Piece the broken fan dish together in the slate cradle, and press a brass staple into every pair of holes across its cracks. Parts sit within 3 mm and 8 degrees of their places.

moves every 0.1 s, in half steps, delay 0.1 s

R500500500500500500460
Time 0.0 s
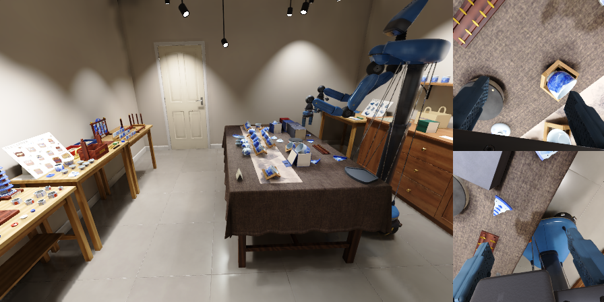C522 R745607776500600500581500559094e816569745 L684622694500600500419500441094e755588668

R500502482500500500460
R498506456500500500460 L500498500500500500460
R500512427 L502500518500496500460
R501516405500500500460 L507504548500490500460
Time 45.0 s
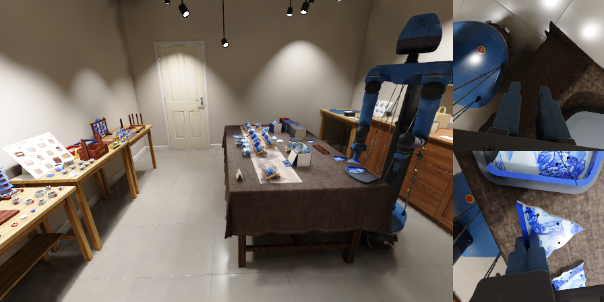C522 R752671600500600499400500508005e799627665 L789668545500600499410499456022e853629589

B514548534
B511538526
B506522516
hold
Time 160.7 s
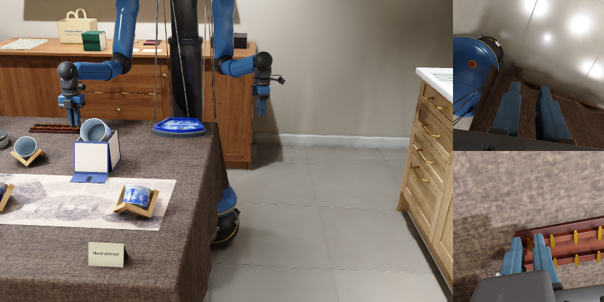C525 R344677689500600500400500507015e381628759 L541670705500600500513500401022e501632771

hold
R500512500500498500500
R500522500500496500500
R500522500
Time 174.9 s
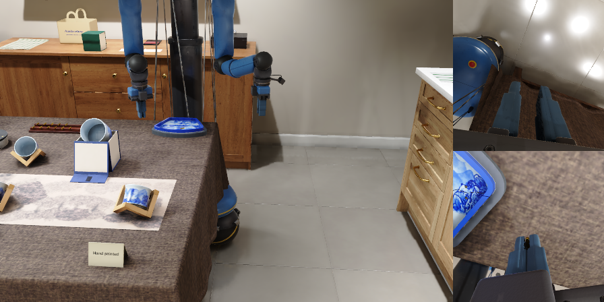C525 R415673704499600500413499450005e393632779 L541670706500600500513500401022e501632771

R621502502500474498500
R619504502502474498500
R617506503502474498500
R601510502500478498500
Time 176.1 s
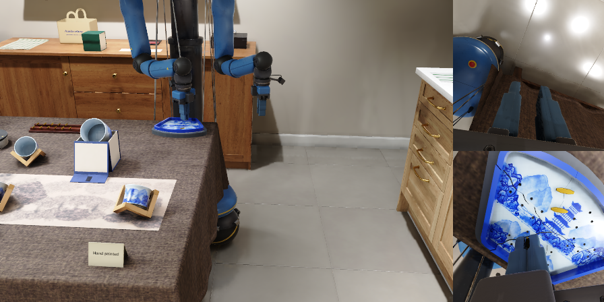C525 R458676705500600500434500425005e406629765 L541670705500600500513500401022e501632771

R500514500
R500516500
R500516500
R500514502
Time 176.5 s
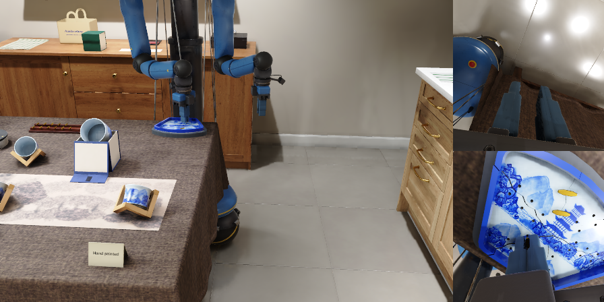C525 R458679705500600500434500425005e406629766 L541670705500600500513500401022e501632771

R500510500
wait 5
R500500500500500500510
R500500500500500500504
hold
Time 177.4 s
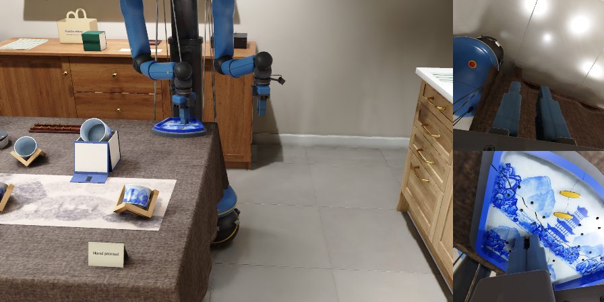C525 R458681705500600500434500425005e406629766 L541670705500600500513500401022e501632771

hold
hold
hold
R500492502
R500486502500500500492
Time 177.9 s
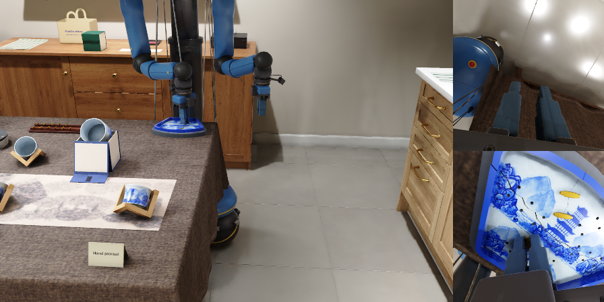C525 R458681705500600500434500425008e406629766 L541670705500600500513500401022e501632771

R500490500
hold
R500504500
R500508500
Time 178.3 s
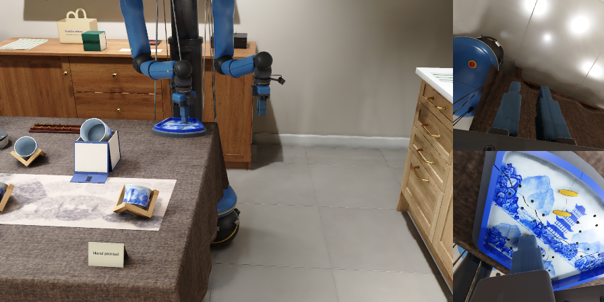C525 R458679705500600500434500425000e406629766 L541670705500600500513500401022e501632771

R498516500
R498522500
R498524500
R498530500
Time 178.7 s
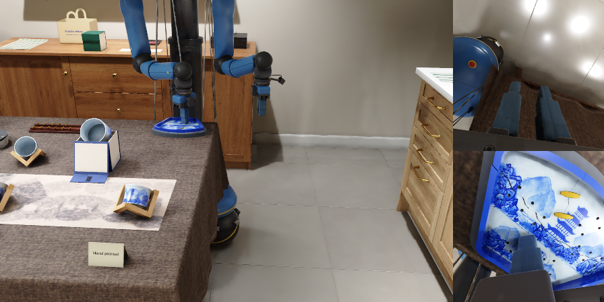C525 R458681705500600500434500425000e406629766 L541670706500600500513500401022e501631771

R498532500
hold
hold
R498522500
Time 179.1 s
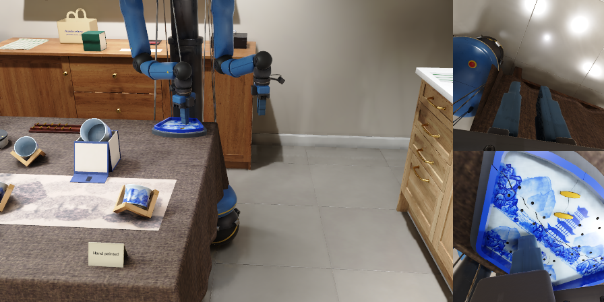C525 R458681705500600499434500425000e406629766 L541670706500600500513500401022e501631772

R498512500
R498496500
R498480500
R500464498
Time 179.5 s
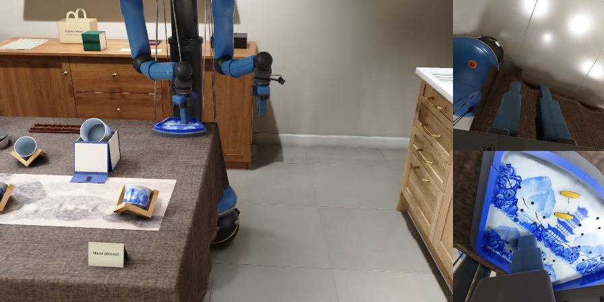C525 R458680705500600500434500425000e406630766 L541670705500600500513500401022e501632771

R500458500
R500466500
R496478499500502500515
R470492494500508500500
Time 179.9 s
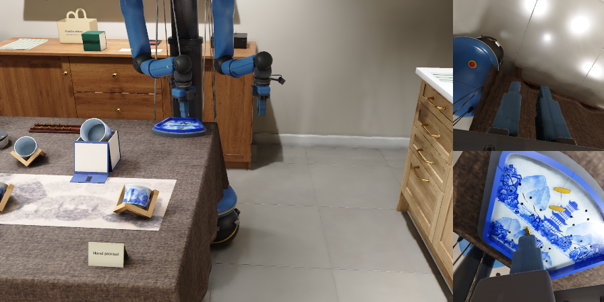C525 R458672705500600500434500425000e407629765 L541670706500600500513500401022e501632771

R439502491500514500500
R408504490500518500500
R387504488500522500500
R380504486500526500500
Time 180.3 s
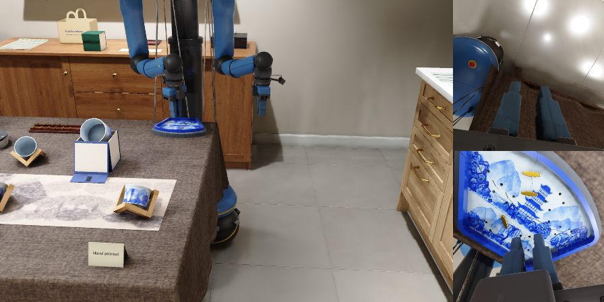C525 R442672703501600500426500433015e399631770 L541670705500600500513500401022e501632771

R380502486500526502500
R382502485500526502500
R380502484500526502500
R378500484500526502500
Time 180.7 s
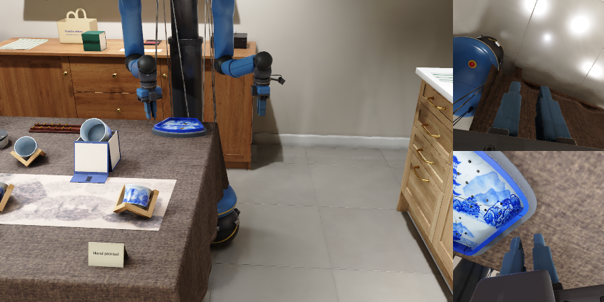C525 R419673701501600500415501447015e395631775 L541670706500600500513500401022e501632771

R378500486500526502500
R380500484498526502500
R380500484498526502500
R380498484500526502500
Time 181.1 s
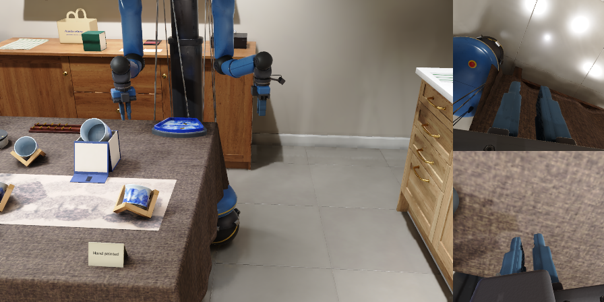C525 R389673697501600500406501467015e392631774 L541670706500600500513500401022e501632771

R380500484500526502500
R379500482500526502500
R378500484500526502500
R378506484500526502500
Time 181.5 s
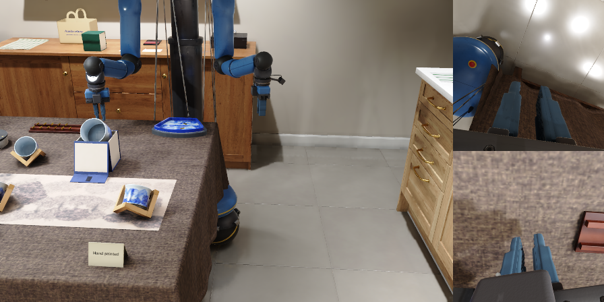C525 R363673694501600500401501486015e387630766 L541670705500600500513500401022e501632771

R382512483500526502500
R398516486498522502500
R422518489498516502500
R457512493500510502500
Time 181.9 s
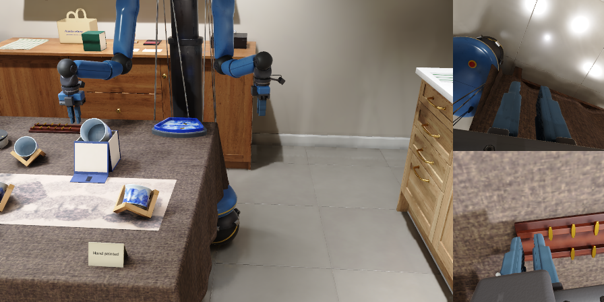C525 R339676691501600500400501504015e379628758 L541670705500600500513500401022e501632771

R487502497
hold
hold
R500500500
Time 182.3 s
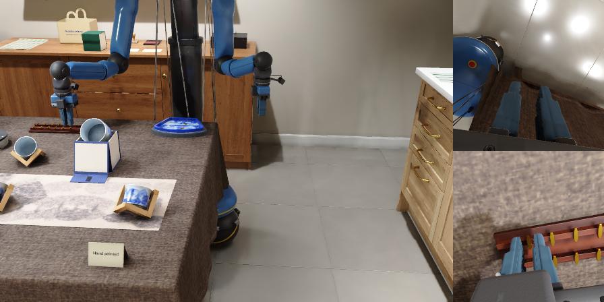C525 R336677691500600500400500507015e378627758 L541670705500600500513500401022e501632771

hold
hold
R500510500500502500500
R500520502500504500500
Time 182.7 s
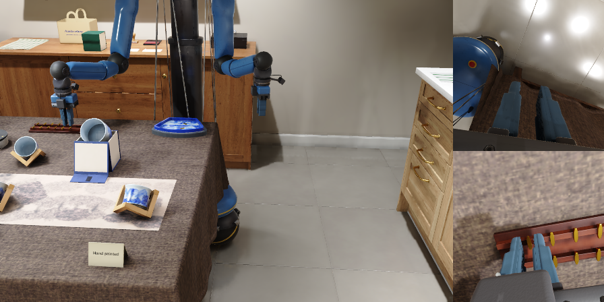C525 R336677691500600500400500507015e378627758 L541670705500600500513500401022e501632771

R500522502
R500516500
R500508500
R500502500
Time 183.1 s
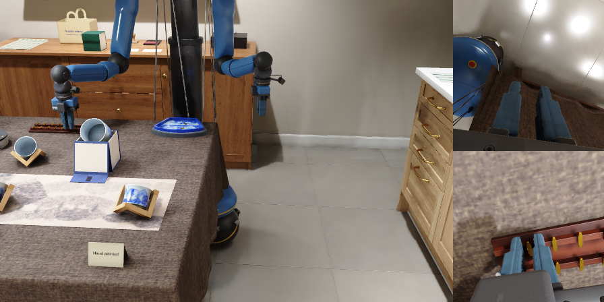C525 R336681691500600500400500509015e378627758 L541670705500600500513500401022e501632771

R500500500500500500485
hold
hold
hold
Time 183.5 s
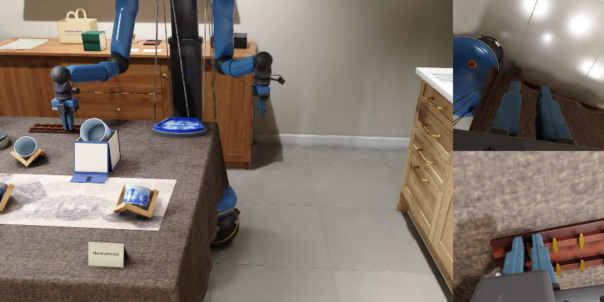C525 R336682691500600500400500509005e378627758 L541670705500600500513500401022e501632771

hold
hold
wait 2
R500484500
R504468501
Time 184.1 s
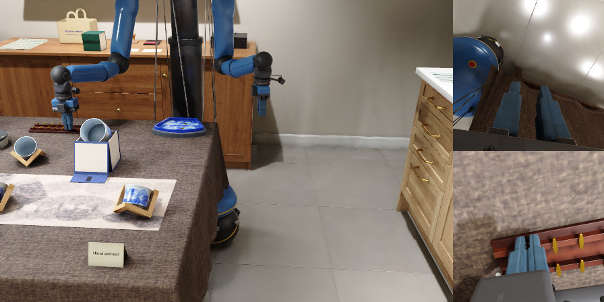C525 R336681691500600500400500509005e378627758 L541670705500600500513500401022e501632771

R530462504500494500500
R561464507500488500500
R589478513500482500500
R608492515500478500500
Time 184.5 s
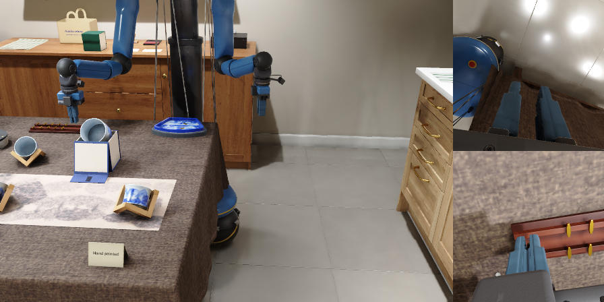C525 R345673692500600500400500503005e381628760 L541670705500600500513500401022e501632771

R616500515500476500500
R616502515500476498500
R614502516500476498500
R614500516502476498500
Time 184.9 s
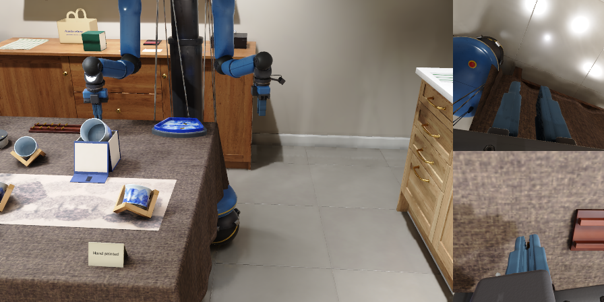C525 R373673695499600500402499482005e391631772 L541670705500600500513500401022e501632771

R616500515502476498500
R616500515500476498500
R616500515500476498500
R616500515500476498500
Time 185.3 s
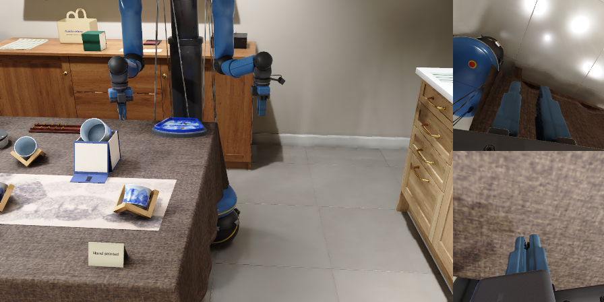C525 R395673698499600500406499467005e393631776 L541670705500600500513500401022e501632771

R616502515500476498500
R616502515502476498500
R616500515502476498500
R618500513500476498500
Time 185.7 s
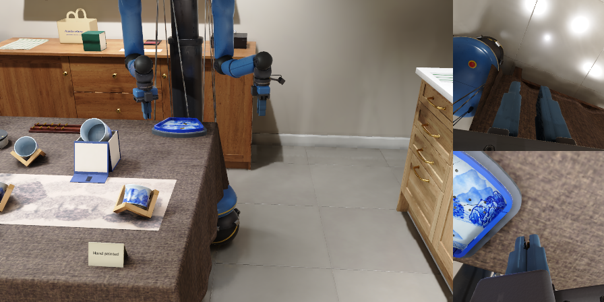C525 R424673702500600500415500448005e395631775 L541670705500600500513500401022e501632771

R618500513500476500500
R618500515502476500500
R618504515502476498500
R614508514500476498500
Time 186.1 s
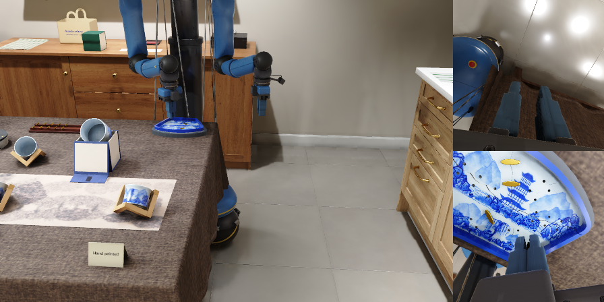C525 R450674705499600500426500433005e403630768 L541670705500600500513500401022e501632771

R597510511500480498500
R574512508500484498500
R542508505
R515504501
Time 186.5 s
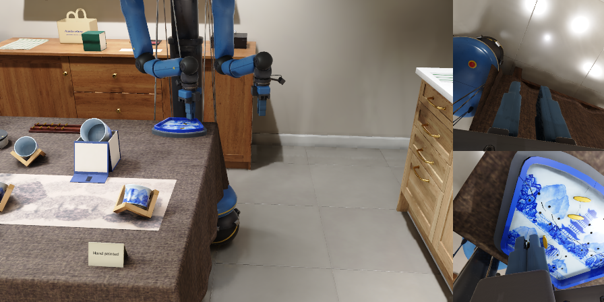C525 R465676707499600500434499425005e409628764 L541670705500600500513500401022e501632771

hold
hold
hold
hold
R490500508500496500500
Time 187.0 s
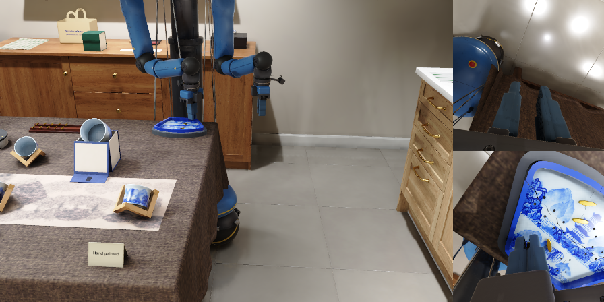C525 R466676707500600500434500425005e410628763 L541670705500600500513500401022e501632771

R483502514500494500500
R486508511500496500500
R495512505
R500514500
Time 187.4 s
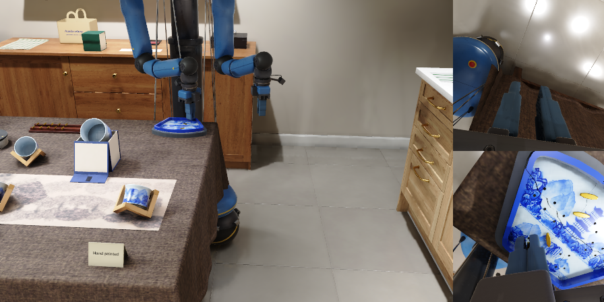C525 R463677709500600500436500423005e408629766 L541670706500600500513500401022e501632771

R500516500
R500514500
R500510500
hold
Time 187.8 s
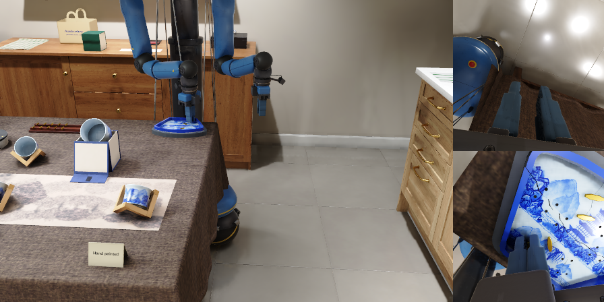C525 R464680709500600500436500423005e408629766 L541670705500600500513500401022e501632771

hold
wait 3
R500500500500500500510
R500500500500500500504
hold
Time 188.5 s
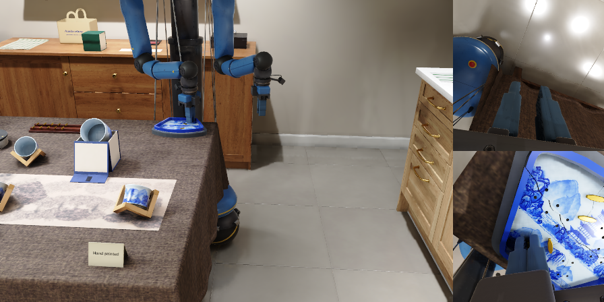C525 R464681709500600500436500423005e408629766 L541670705500600500513500401022e501632771

hold
hold
hold
hold
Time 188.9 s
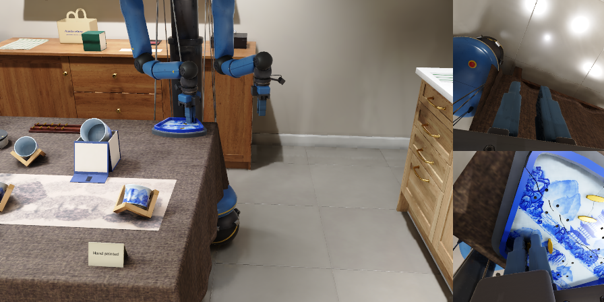C525 R464681709500600500436500423008e408629766 L541670705500600500513500401022e501632771

hold
R500492500
R500486500500500500492
R500490500
hold
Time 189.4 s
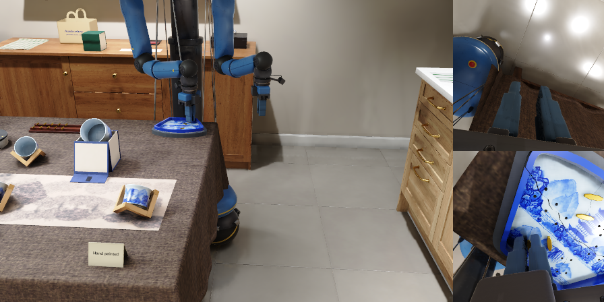C525 R464679709500600500436500423008e408629766 L541670705500600500513500401022e501632771

hold
hold
hold
hold
R496504499
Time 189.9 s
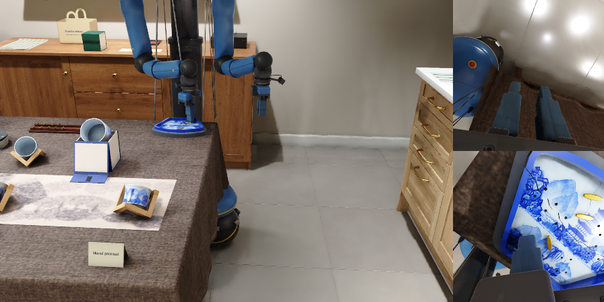C525 R464679709500600500436500423000e408629766 L541670705500600500513500401022e501632771

R493508497
R494516499
R496522501
R498524500
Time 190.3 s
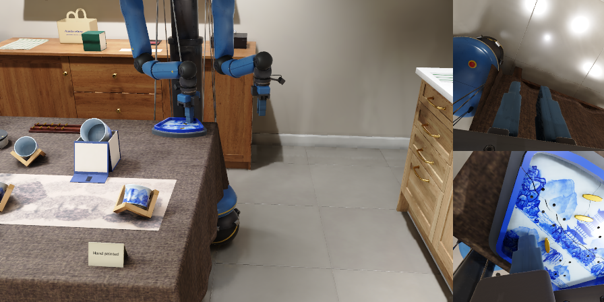C525 R463681709500600500436500423000e407629766 L541670706500600500513500401022e501631771

R498530500
R498532500
hold
hold
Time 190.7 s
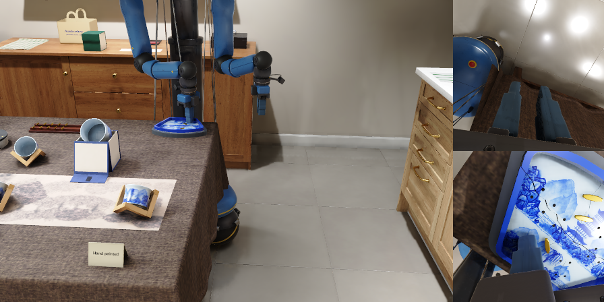C525 R463681709500600499436500423000e408629766 L541670706500600499513500401022e501631772

R498522502
R498510500
R497496495
R495480489
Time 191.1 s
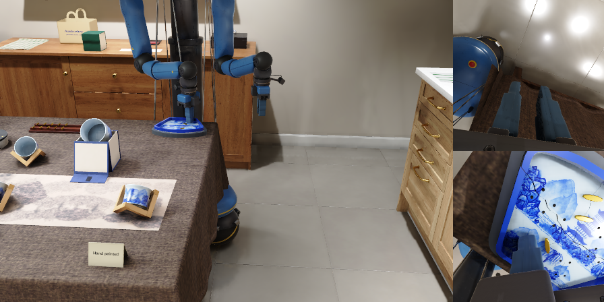C525 R462680708500600500436500423000e408629765 L541670706500600500513500401022e501632771

R497464486
R499458486
R500464490
R495478497500500500515
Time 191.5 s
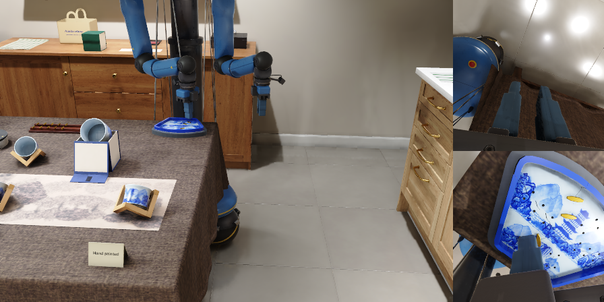C525 R462673705500600500436500423000e409628763 L541670705500600500513500401022e501632771

R469492499500506500500
R438502499500512500500
R409504498500518500500
R389504498500522500500
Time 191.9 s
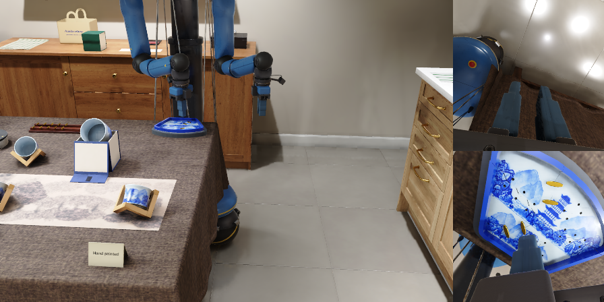C525 R450672705500600500430500429009e403630768 L541670705500600500513500401022e501632771

R383504497500524500500
R381504498500524502500
R383502497500524502500
R383500497500524502500
